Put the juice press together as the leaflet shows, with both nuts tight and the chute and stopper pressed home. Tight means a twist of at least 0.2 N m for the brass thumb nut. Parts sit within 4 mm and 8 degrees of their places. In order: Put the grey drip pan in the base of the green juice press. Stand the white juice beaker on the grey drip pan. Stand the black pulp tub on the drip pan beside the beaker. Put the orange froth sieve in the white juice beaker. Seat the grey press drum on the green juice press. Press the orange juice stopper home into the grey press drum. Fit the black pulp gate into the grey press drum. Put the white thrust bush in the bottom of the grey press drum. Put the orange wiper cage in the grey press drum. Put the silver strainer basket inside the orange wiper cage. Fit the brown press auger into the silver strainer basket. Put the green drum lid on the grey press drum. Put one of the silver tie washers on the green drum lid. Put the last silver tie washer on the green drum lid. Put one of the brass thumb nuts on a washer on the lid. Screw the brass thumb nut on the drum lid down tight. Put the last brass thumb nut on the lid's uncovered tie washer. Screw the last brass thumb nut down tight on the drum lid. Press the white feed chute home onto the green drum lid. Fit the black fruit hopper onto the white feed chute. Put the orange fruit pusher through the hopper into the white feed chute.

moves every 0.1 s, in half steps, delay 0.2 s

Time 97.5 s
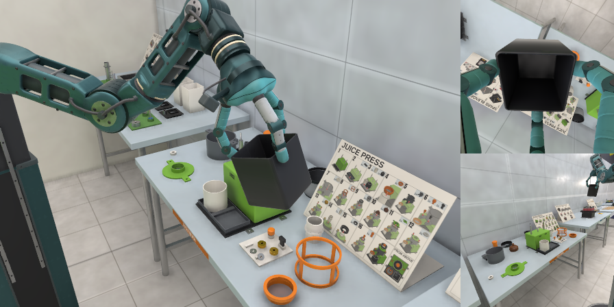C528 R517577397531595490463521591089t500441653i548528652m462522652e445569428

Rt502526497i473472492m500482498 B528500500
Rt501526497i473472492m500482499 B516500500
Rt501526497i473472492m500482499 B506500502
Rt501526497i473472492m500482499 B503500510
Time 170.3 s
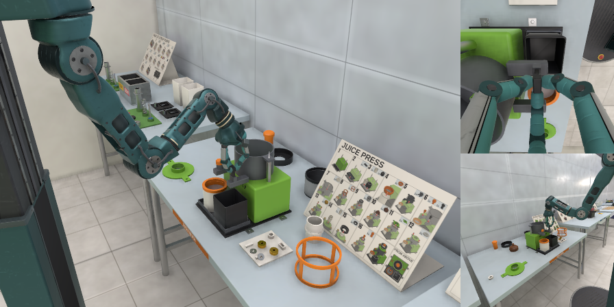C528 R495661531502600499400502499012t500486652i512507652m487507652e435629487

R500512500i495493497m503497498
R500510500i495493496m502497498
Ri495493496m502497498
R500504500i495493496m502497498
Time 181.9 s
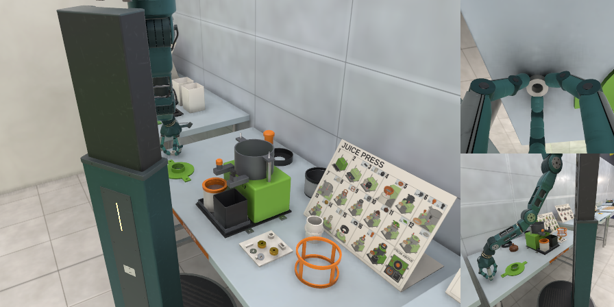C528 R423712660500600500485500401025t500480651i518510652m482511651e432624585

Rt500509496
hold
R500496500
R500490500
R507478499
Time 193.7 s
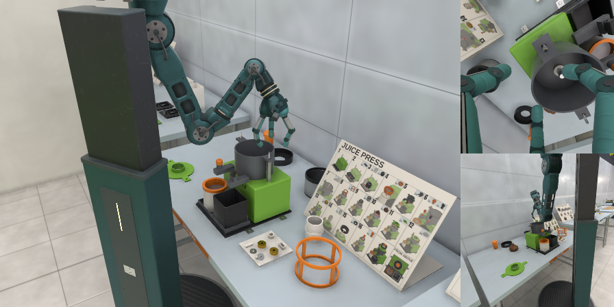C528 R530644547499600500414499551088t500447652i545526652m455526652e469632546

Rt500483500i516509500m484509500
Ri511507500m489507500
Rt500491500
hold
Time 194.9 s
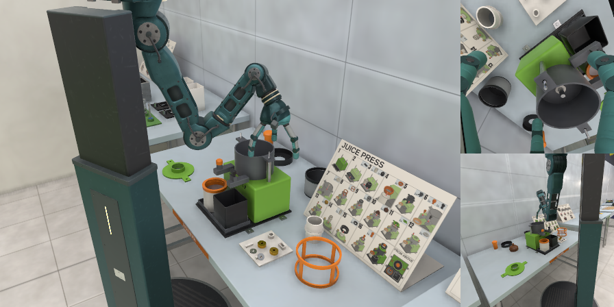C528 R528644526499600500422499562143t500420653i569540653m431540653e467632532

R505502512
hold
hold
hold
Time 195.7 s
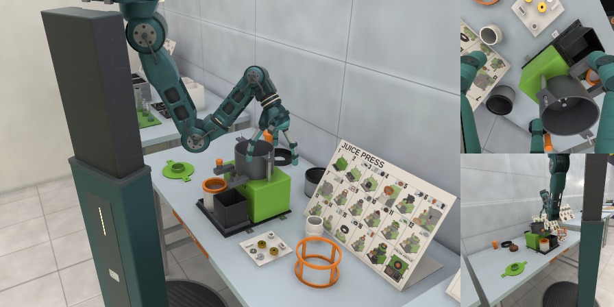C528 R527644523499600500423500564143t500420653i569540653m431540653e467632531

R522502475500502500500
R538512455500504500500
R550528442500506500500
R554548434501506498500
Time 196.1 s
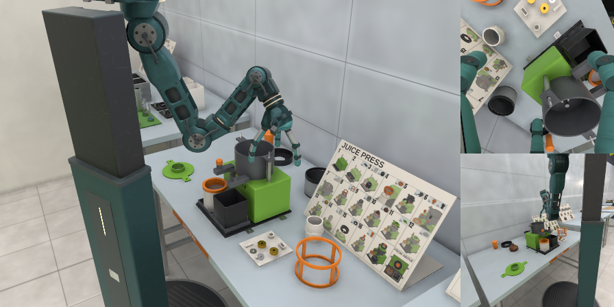C528 R531645519499600499424500565143t500420653i569540653m431540653e470631530

R552564434501506498500
R547570430499506498500
R544572427499506498500
R538574426499506498500
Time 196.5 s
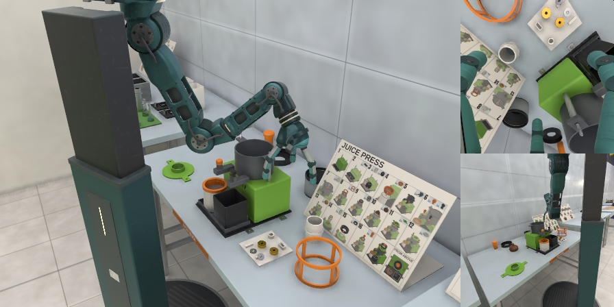C528 R542656505498600500427499568143t500420653i569540653m431540653e473630524

R537572423499506498500
R535572423499506498500
R533570422499506498500
R527566420499504498500
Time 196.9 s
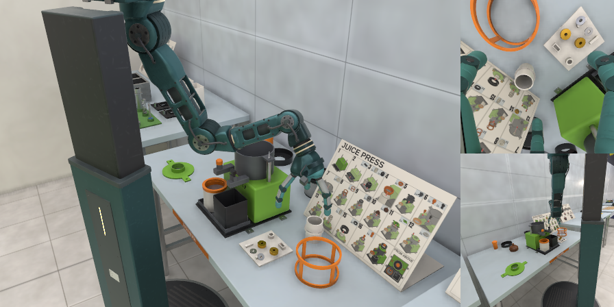C528 R551672489498600500430499572143t500420653i569540653m431540653e478627518

R521562425499504498500
R514546444499504498500
R510528463
R505514483
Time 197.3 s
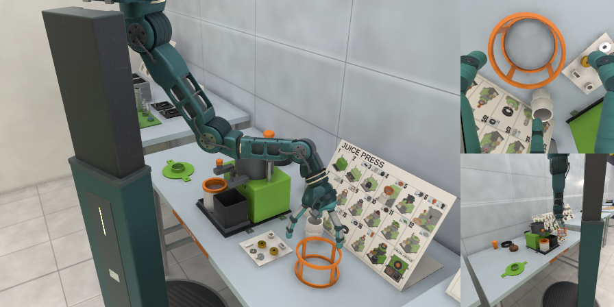C528 R556686472499600500433499574143t500420653i569540653m431540653e485621510

hold
hold
hold
R501506498501500498500
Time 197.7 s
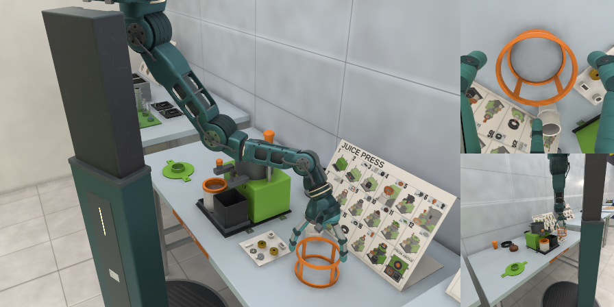C528 R557688469499600500433500574143t500420653i569540653m431540653e486620509

R501514496
R501522498
R501526498
R500522500
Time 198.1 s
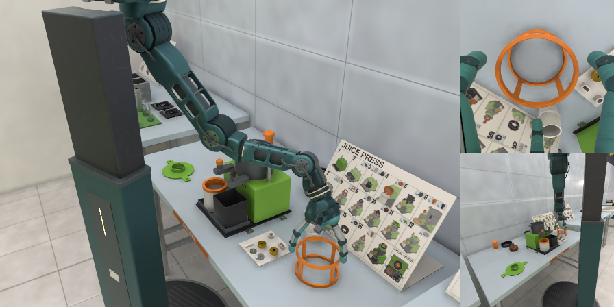C528 R557690469500600500433500574143t500420653i569540653m431540653e487619508

R500514500
hold
R500502500
hold
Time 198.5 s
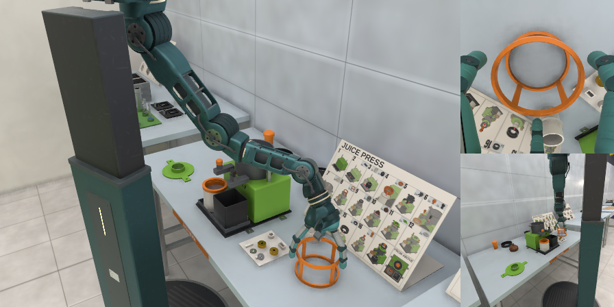C528 R557695468500600500433500574143t500420653i569540653m431540653e488618508

hold
Rt500503500i498499500m502499500
Rt500509500i493496500m507496500
Rt500508500i498499500m502499500
Rt500504501i495497502m505497502
Rt500497500i499500500m501499500
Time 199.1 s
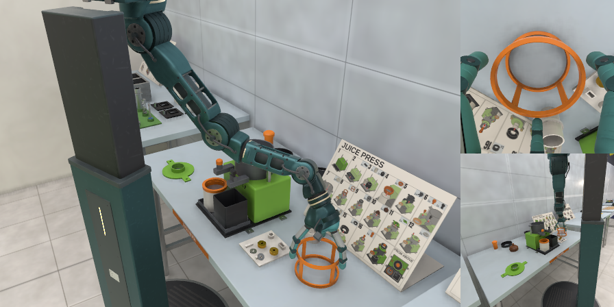C528 R557695468500600500433500574133t500426653i565537653m435537653e488618508

Rt500500499i497498500m503498500
Rt500502499i499499499
Rt500504499i498499499m502499499
Rt500504500i497498499m503498499
Rt500500501i499500500m501500500
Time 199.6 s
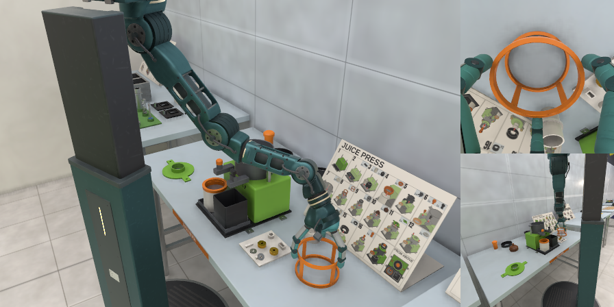C528 R557695468500600500433500574127t500429652i562536653m438536653e488618508

Rt500503501i495497501m505497501
Rt500507501i490494502m510494502
Rt500509501i488493502m512493502
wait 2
R500496500
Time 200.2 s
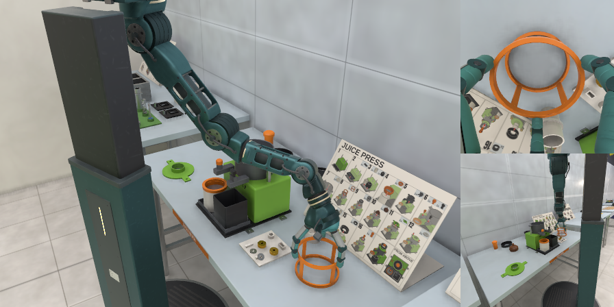C528 R557695468500600500433500574124t500430653i561535653m440535653e488618508

R500490500
R500480500
R498474499
R498474499
R500480500
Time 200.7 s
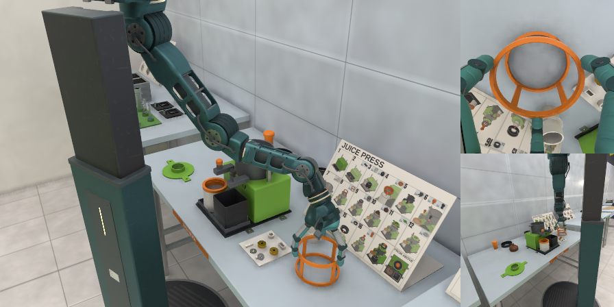C528 R557692468501600500433500574124t500430653i561535653m440535653e486619508

hold
R500496500
hold
hold
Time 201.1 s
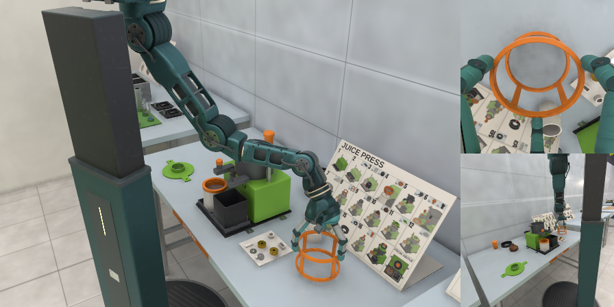C528 R557689468500600500433500574124t500430653i561535653m440535653e486620508

hold
R499490502e500492500
R500476500e500476500
R500460500e500464500
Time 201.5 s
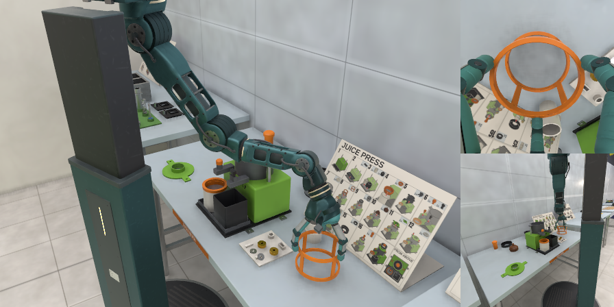C528 R557688468500600500433500575124t500430653i561535653m440535653e486619508

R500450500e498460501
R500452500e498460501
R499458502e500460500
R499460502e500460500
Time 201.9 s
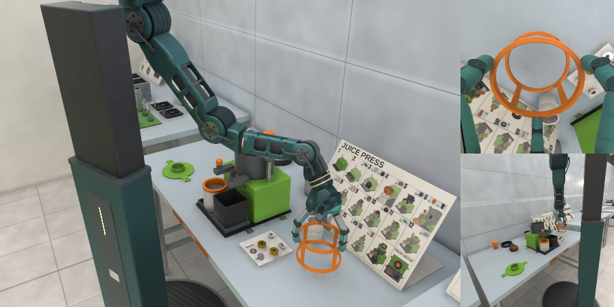C528 R557678468501600500433500574124t500430653i561535653m440535653e486611508

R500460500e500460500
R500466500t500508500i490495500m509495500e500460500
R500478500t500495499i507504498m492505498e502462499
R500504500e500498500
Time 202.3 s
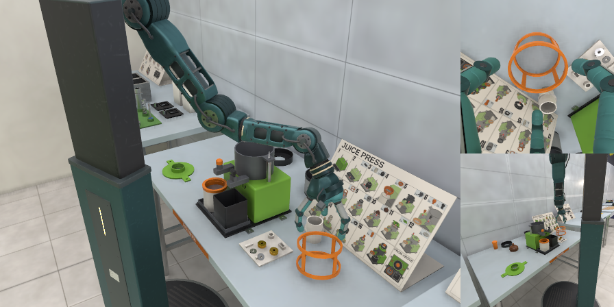C528 R557669469500600500433500574101t500438654i550529654m450529654e486602508

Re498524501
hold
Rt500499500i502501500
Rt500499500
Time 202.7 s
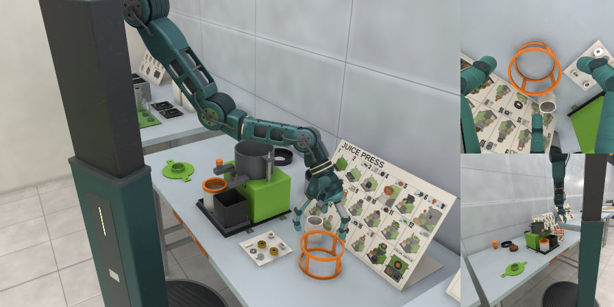C528 R557670468500600500433500574119t500432653i558533652m441534652e486603508

hold
Rt500499500i501501500m499501500
Rt500493500i506503500m494503500
Rt500489500i510506500m490506500
hold
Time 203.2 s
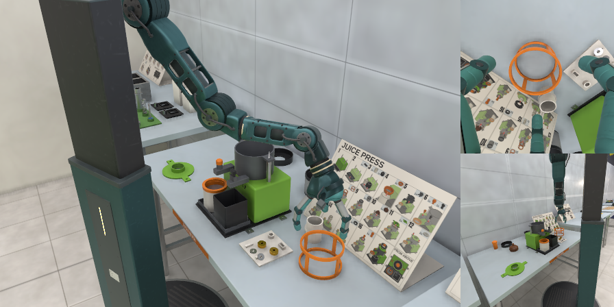C528 R557670468500600500433500574121t500431653i559534652m440534652e486603508

hold
hold
hold
hold
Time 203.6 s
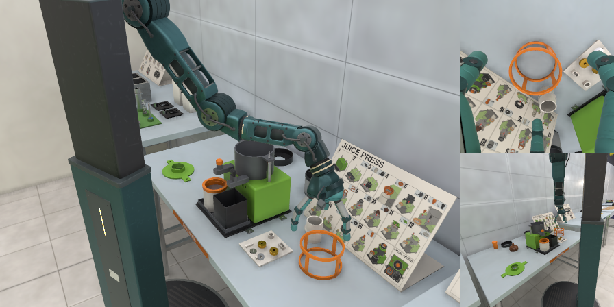C528 R557670469500600500433500574144t500420653i569540652m431540652e486603508

hold
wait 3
B502500496
B508500483
B516499465
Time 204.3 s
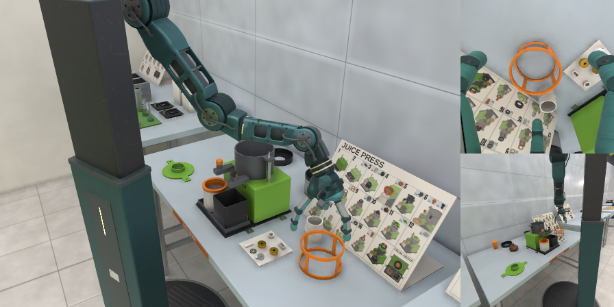C528 R557670468500600500433500575144t500420653i569540652m431540652e486603509

R502502501 B523499449
R502502500 B528499441
B530498438
B528498439
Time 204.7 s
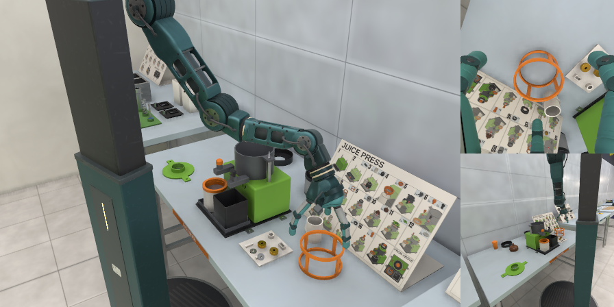C528 R556670459500600500442500582144t500420653i569540652m431540652e490603507

B523499450
B517499466
B509500483
R498498500
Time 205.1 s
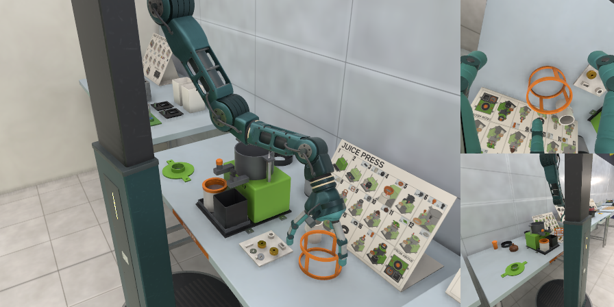C528 R553670447500600500457500590144t500420653i569540652m431540652e495603505

R500498502
hold
hold
hold
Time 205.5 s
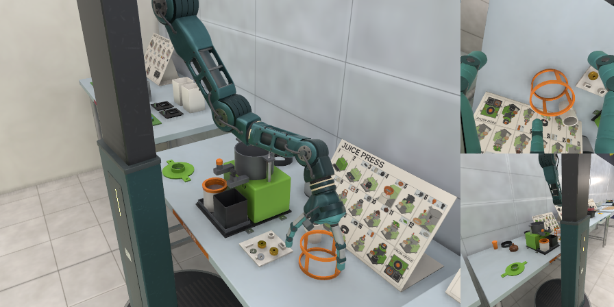C528 R552670446500600500458500591144t500420653i569540652m431540652e496603505

R506510516500496500500
R511522538500490500500
R520538566500482500500
R526550587500476500500
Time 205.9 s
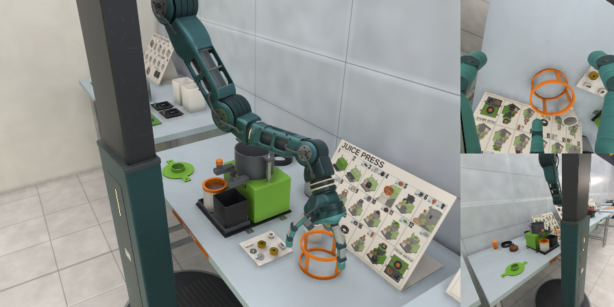C528 R553672448500600500456500590144t500420653i569540652m431540652e496604508

R528560601500472500500
R528560597500472500500
R520546574500478500500
R511530546500486500500
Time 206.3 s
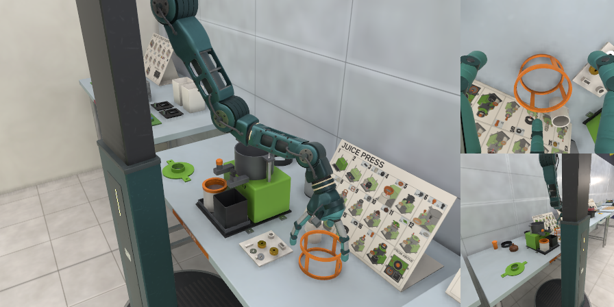C528 R559683467500600500441500580144t500420653i569540652m431540652e495608517

R507514522
hold
hold
hold
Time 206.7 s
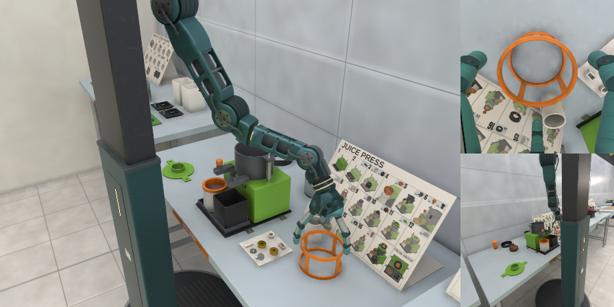C528 R561689476499600499434500575144t500420653i569540652m431540652e495609519

hold
R500506500
R498514500
R498522500502498498500
R500526500
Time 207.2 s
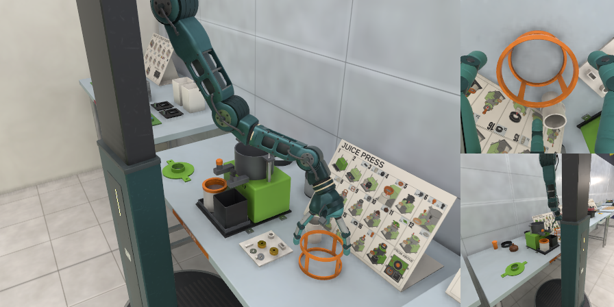C528 R561690476500600500434500575144t500420653i569540652m431540652e495609519

R500522500500500500500
R500516500
hold
hold
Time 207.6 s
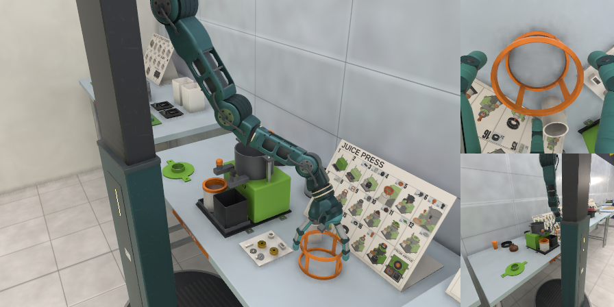C528 R561695476500600500433500575144t500420653i569540652m431540652e498607517

hold
Rt500506500i495497500m506497500
Rt500512500i490494500m510494500
Rt500503500i496498501m504498501
Rt500505501i493496502m507496502
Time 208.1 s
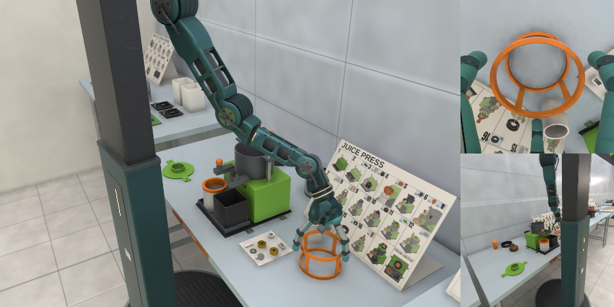C528 R561695476500600500433500575137t500423653i567538653m434538652e498607517

Rt500494500i497499500m501500500
Rt500498500i497498500m504498500
Rt500502501i493496501m508496501
Rt500508501i488493501m513492501
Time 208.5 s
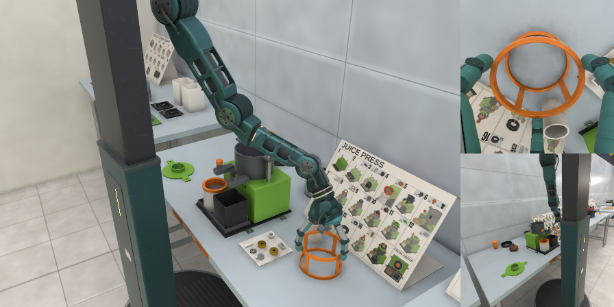C528 R561695476500600500433500575127t500426653i561535653m438536653e498607517

hold
Rm512493501
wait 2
R500492500
R500482500
